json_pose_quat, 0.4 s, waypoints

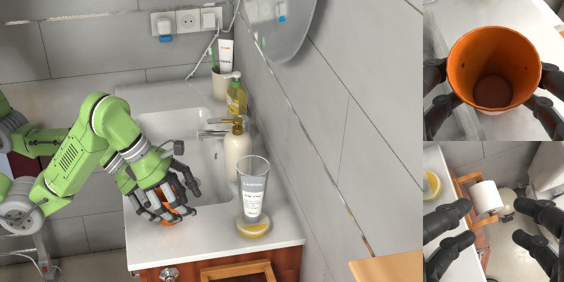R 545 -319 231, 54 -19 -82, -33 -94 0, 38, tips 18 -27 146, 18 27 147, -18 27 147, -18 -27 147. L 512 -110 48, 68 -35 -64, -46 -89 0, 54, tips 18 35 147, 18 -35 147, -18 -34 147, -18 33 147. Camera 469 -1162 999, 13 80 -59, 98 -17 -3
{"right": {"position": [0.545, -0.319, 0.231], "rotation": [0.052, 0.940, -0.161, 0.296], "gripper": 0.038, "thumb": [0.018, -0.027, 0.146], "index": [0.018, 0.027, 0.147], "middle": [-0.018, 0.027, 0.147], "ring": [-0.018, -0.027, 0.147]}, "left": {"position": [0.512, -0.110, 0.048], "rotation": [0.100, 0.880, -0.214, 0.411], "gripper": 0.054, "thumb": [0.018, 0.035, 0.147], "index": [0.018, -0.035, 0.147], "middle": [-0.018, -0.034, 0.147], "ring": [-0.018, 0.033, 0.147]}}

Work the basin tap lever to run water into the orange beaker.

{"right": {"position": [0.546, -0.316, 0.231]}, "left": {"position": [0.514, -0.108, 0.051], "gripper": 0.038, "thumb": [0.018, 0.027, 0.145], "index": [0.018, -0.018, 0.144], "middle": [-0.018, -0.020, 0.144], "ring": [-0.018, 0.018, 0.144]}}
